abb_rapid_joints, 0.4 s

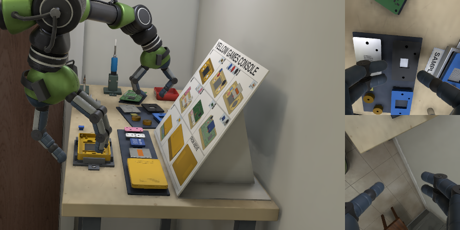R joints -12 -5 105 9 -112 13, 455 -121 134, 44 10 -89, 90 -3 44, 59, tips 0 -38 145, 12 38 147, -12 38 147. L joints 57 15 66 24 -47 141, 396 650 52, 0 0 -100, 87 49 0, 43, tips 0 30 133, 12 -30 134, -12 -30 134. Torso joints 777. Base. Camera 761 -966 443, -17 95 -26, 97 20 9
T_ROB_R: MoveAbsJ [-12.4,-5.2,105.4,9.1,-112.4,13.4], vmax, fine, tool0;
T_ROB_R: g_MoveTo 59.3;
T_ROB_R: Set_thumb [0.0,-38.5,145.1];
T_ROB_R: Set_index [11.5,37.9,146.6];
T_ROB_R: Set_middle [-11.5,37.9,146.6];
T_ROB_L: MoveAbsJ [57.3,15.3,65.8,24.1,-47.0,141.2], vmax, fine, tool0;
T_ROB_L: g_MoveTo 43.2;
T_ROB_L: Set_thumb [0.0,30.1,132.7];
T_ROB_L: Set_index [11.5,-30.2,134.4];
T_ROB_L: Set_middle [-11.5,-30.2,134.4];
Set_torso [776.7];
Set_base [0.0,0.0,0.0];

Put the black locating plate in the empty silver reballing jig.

T_ROB_R: g_MoveTo 59.4;
T_ROB_R: Set_thumb [0.0,-38.8,145.1];
T_ROB_R: Set_index [11.5,38.8,146.4];
T_ROB_R: Set_middle [-11.5,38.8,146.4];
T_ROB_L: MoveAbsJ [57.0,15.9,64.2,24.4,-45.7,141.0], vmax, fine, tool0;
T_ROB_L: g_MoveTo 45.6;
T_ROB_L: Set_thumb [0.0,32.6,130.0];
T_ROB_L: Set_index [11.5,-32.0,131.8];
T_ROB_L: Set_middle [-11.5,-32.0,131.8];
